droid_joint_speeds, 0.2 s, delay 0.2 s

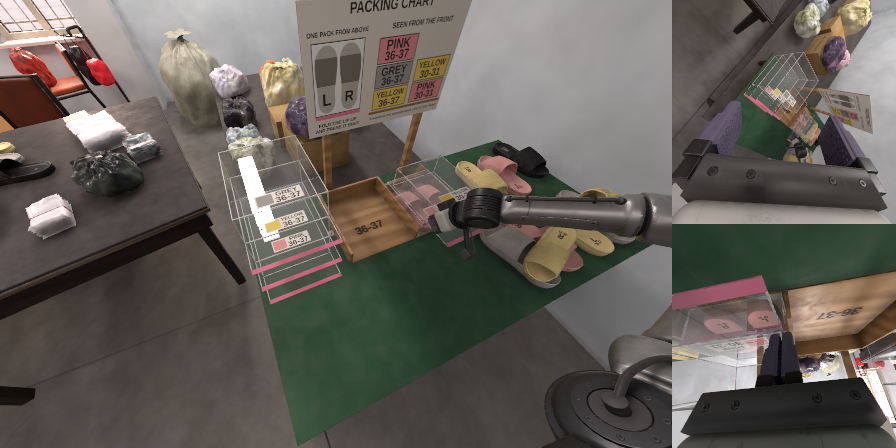R joints 40 99 -64 120 58 -43 51, 397 -531 118, 49 -10 -87, 19 98 0, 2. L joints 129 38 -76 87 104 -91 86, 505 168 654, 55 -33 -76, 30 -77 56, 94. Torso joints 261. Base. Head -36 52. Camera 221 -44 660, 50 -36 -79, -59 -81 0

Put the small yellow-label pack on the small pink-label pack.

[-0.01, -0.01, -0.02, 0.00, -0.04, 0.01, 0.03, 0.75, 0.00, 0.00, 0.00, 0.00, 0.00, 0.00, 0.00, 0.00, 0.000, 0.000, 0.000, 0.00, 0.00, 0.00]
